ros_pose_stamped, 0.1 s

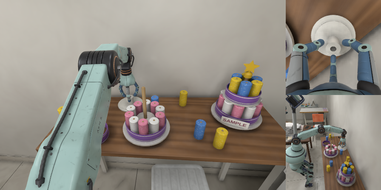R 659 25 57, 0 0 -100, 99 14 0, 54, tips 0 -36 147, 30 17 146, -30 17 146. Base. Camera -82 -164 559, 83 12 -55, 10 -99 -7
pose: {position: {x: 0.6593, y: 0.0246, z: 0.0575}, orientation: {x: -0.655, y: -0.755, z: 0.001, w: 0.001}}
gripper: {position: 0.0540}
thumb: {thumb_x: 0.0000, thumb_y: -0.0357, thumb_z: 0.1466}
index: {index_x: 0.0302, index_y: 0.0172, index_z: 0.1463}
middle: {middle_x: -0.0301, middle_y: 0.0171, middle_z: 0.1462}
base: {forward: 0.0000, left: 0.0000, turn_left: 0.000}

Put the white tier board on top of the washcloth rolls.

pose: {position: {x: 0.6593, y: 0.0245, z: 0.0538}, orientation: {x: -0.655, y: -0.755, z: 0.000, w: 0.001}}
gripper: {position: 0.0507}
thumb: {thumb_x: 0.0000, thumb_y: -0.0347, thumb_z: 0.1466}
index: {index_x: 0.0312, index_y: 0.0182, index_z: 0.1463}
middle: {middle_x: -0.0311, middle_y: 0.0181, middle_z: 0.1462}
base: {forward: -0.0001, left: -0.0001, turn_left: 0.000}
